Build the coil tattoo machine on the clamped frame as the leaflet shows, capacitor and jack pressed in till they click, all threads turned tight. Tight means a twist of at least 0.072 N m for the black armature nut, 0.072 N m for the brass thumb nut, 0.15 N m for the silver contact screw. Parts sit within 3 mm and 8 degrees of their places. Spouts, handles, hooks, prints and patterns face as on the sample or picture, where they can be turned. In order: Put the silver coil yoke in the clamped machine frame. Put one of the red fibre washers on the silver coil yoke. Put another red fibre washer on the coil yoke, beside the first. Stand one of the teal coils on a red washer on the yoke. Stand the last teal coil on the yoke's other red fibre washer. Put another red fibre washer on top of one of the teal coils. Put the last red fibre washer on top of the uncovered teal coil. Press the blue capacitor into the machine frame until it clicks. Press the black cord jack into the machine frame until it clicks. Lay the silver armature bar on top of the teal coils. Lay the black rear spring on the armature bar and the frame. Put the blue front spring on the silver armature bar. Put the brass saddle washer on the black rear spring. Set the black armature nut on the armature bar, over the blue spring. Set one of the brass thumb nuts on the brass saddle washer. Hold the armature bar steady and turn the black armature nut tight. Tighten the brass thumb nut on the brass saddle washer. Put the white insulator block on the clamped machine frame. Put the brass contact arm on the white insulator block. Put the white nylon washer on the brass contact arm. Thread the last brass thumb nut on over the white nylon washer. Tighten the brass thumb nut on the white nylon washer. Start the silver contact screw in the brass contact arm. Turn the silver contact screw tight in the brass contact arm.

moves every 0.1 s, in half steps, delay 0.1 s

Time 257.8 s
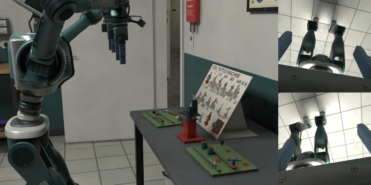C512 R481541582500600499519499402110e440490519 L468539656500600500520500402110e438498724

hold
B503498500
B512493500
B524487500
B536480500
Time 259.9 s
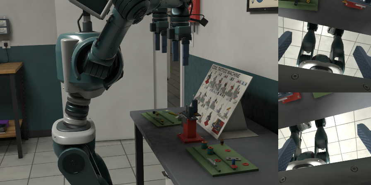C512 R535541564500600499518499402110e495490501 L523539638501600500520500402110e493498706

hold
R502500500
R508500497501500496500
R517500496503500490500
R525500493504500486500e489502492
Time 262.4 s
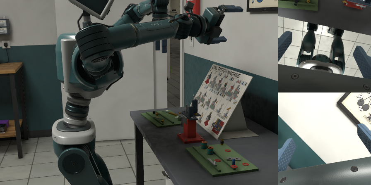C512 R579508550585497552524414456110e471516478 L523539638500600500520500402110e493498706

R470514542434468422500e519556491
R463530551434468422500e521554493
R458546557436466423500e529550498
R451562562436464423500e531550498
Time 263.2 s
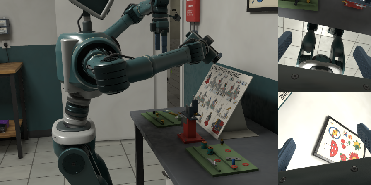C512 R560531575532502595420446528110e484540477 L523539638501600500520500402110e493498706

R448620539439450429500e541524514
R450626530439444427500e543520514
R455630518440444433500e544520518
R465622503444444440500e542514518
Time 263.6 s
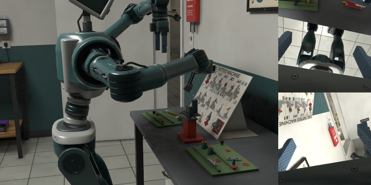C512 R551553581507531595400495509110e490544479 L523539638501600500520500402110e493498706

R473616492447442444500e540512517
R483606479448444449500e538510519
R490598470450444453500e539502521
R499588464451446457500e539500523
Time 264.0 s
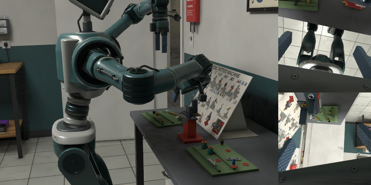C512 R546577579491566574412529463110e499546483 L523539638501600500520500402110e493498706

R506574458452448463500e536498521
R512564455456452468500e532498520
R516552454457456472500e528496518
R518542454459460474500e526494518
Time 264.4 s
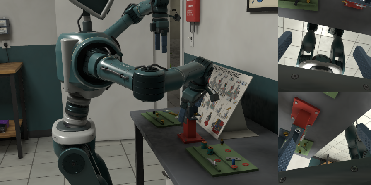C512 R547593571489589544441529425110e506546488 L523539638501600500520500402110e493498706

R522530457464464479500e522492515
R521522461468468484500e520494515
R519516464472474486500e518492515
R518510470475478489500
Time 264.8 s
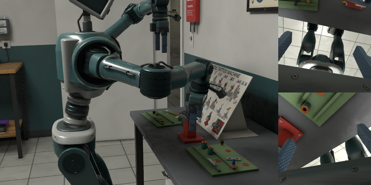C512 R551600561495599514469512406110e512544492 L523539638501600500520500402110e493498706

R516506474479482491500
R513504482483486494500
R510502487489492494500
R505500493494496497500
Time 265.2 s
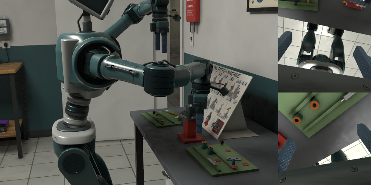C512 R554601556500600501479501402110e514544493 L523539638500600500520500402110e493498706

hold
hold
R500500500500500500500 L500502502
L494516515
L488536531
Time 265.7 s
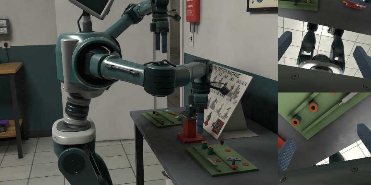C512 R554601556500600500480500402110e514544493 L523540638501600500520500402110e492499707

L481558552
L475572565
L472580571e458548569
L472582571500502502500e453550566
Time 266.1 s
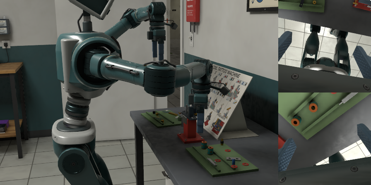C512 R554601556500600500480500402110e514544493 L519553650501600500520500402110e486508720

L475586569e452554560
L475588567e450558554
L475590565e447556547
L475592563
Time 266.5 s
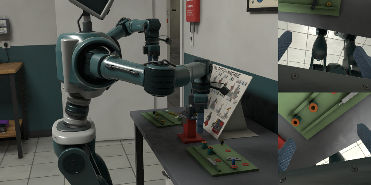C512 R554601556500600500480500402110e514544493 L513571665500600500519500402110e475520732

L478588560
L478586556
L481578550
L484564540
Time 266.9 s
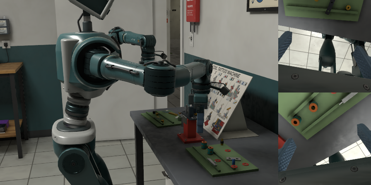C512 R554601556500600500480500402110e514544493 L509588676500600500519500402110e466528737

L490548531
L493532521
L497516510
hold
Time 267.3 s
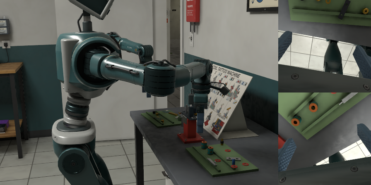C512 R554601556500600500480500402110e514544493 L506600683499600500518500402110e458534740

L500500500
hold
R500498500500500500460
R506486499500500500460
R517478494500500500460
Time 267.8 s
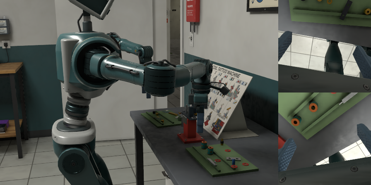C512 R554600556500600500480500402105e514544493 L506600683500600500519501402110e458534740

R543504484500500500460
R566538475500500500460
R577558470500498500460
R579558470500498498460
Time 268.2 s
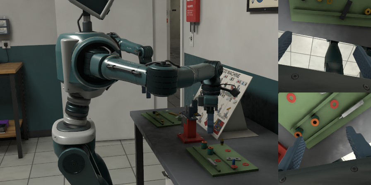C512 R565603552500600500480500402069e515544495 L506600683500600500519501402110e458534740

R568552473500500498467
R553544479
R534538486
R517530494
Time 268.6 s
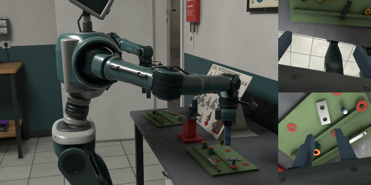C512 R578613547500600500480500402033e520548499 L506600683500600500519501402110e458534740

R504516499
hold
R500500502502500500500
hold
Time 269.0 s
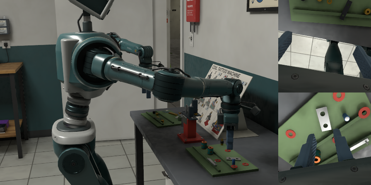C512 R579616546501600500480501402031e520550501 L506600683500600500519501402110e458534740

hold
R513512494
R524526489
R519542492
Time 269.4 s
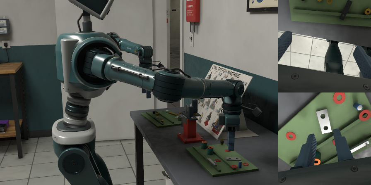C512 R581618545501600501480501402031e521550501 L506600683500600500519501402110e458534740

R506548497
R500542500
R500530500e505504507
R500516500
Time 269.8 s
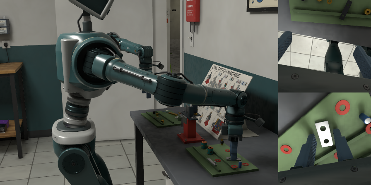C512 R583628545501600501480501402031e522554504 L506600683500600500519501402110e458534740

hold
hold
R500502500500500500488
hold
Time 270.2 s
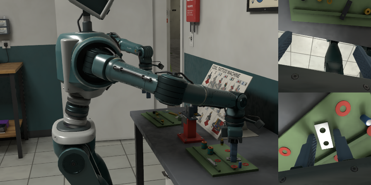C512 R583628545501600501480501402030e522553504 L506600683500600500519501402110e458534740

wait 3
R500504500500500500496
hold
hold
R497480504500502500500
R494456513500506500500
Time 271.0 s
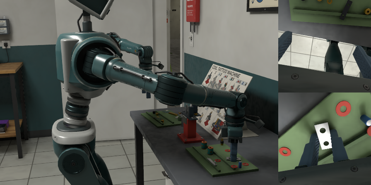C512 R583628545501600501480501402022e522553504 L506600683500600500519500402110e458534740

R481438540500520500500
R467434566498534500500
R461432581498542500500
R458432585500544500500
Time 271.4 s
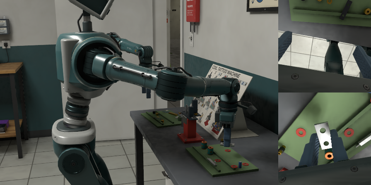C512 R577613557501600500460501408021e524549504 L506600683500600500519501402110e458534740

R456432585500544500500
R456432585500544500500
R458432587500544500500
R458434587500544500500
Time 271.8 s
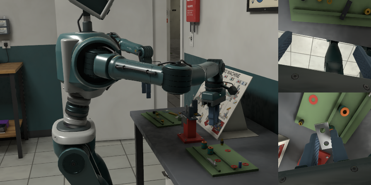C512 R568601573501600500436501423021e527546509 L506600683500600500519501402110e458534740

R458440589500542500500e531474553
R455446593502544500500e532472561
R453462595502548500500 Le498494502
R451476596500552500500
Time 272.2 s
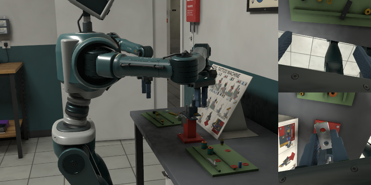C512 R559588592501600500415501447021e534541520 L506600683499600500519501402110e458535740

R456490587500548500500
R464502574502538500500
R477512547502526500500
R489518523502514500500
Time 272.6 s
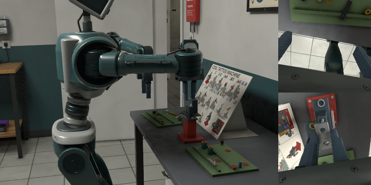C512 R550587610501600500403500477021e539540537 L506600683500600500519501402110e458534740

R497514508
hold
R500502500500500500500
hold
R500502500
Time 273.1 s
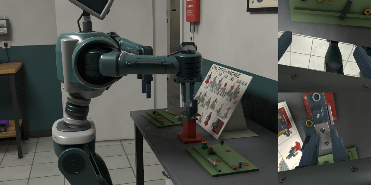C512 R550589611500600500402500480021e539541537 L506600683500600500519501402110e458534740

R501510508
R502518516500502500500
R502518514
R501514506
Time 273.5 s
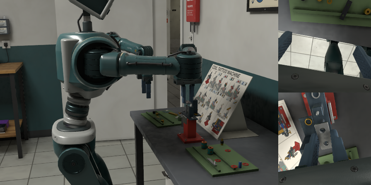C512 R550592614500600500402500481021e540542540 L506600683500600500519501402110e458534740

R500510500
R500508500
R500508500
R500510500
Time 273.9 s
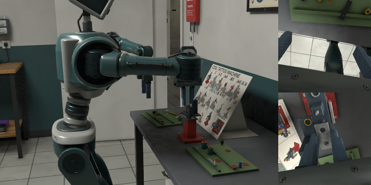C512 R550594614500600500402500481021e540543540 L506600683500600500519501402110e458534740

R500518500
R500524500
R498526500
R498526500
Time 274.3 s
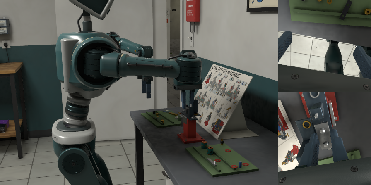C512 R550599614500600500402500481021e539545540 L506600683500600500519501402110e458534740

R500526500
R500524500
R500516500
R500508500
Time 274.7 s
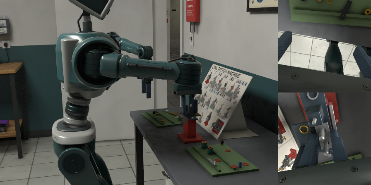C512 R550603614500600500402500481021e539547540 L506600683500600500519501402110e458534740

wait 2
R500500500
hold
R500500500500500500510
R500500500500500500505
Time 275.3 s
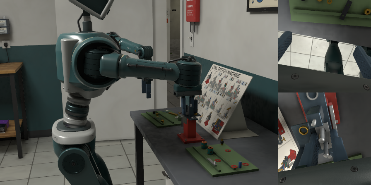C512 R550604614501600500402501480021e539548540 L506600683500600500519501402110e458534740

R500496500
R500474500
R502444498
R508416489
